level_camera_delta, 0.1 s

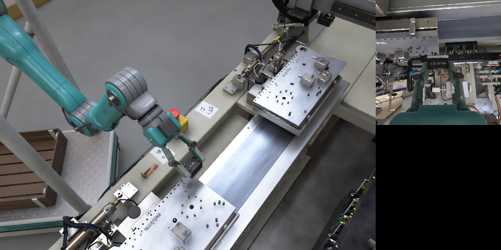R -30 618 326, 59 62 -52, 66 0 75, 41. Camera 834, -5 81 58, 100 6 0

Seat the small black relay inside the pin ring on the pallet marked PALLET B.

R491490459501499502491
